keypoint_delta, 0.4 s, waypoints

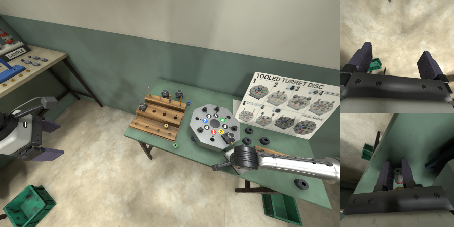R 308 606 118, 19 98 9, -43 0 90, 21. L -358 332 129, 17 98 11, 54 0 -84, 94. Base. Head 0 55. Camera 628, 0 82 57, 100 0 0

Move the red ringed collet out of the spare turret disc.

R500511500491499519509499483 B500500500 E499500
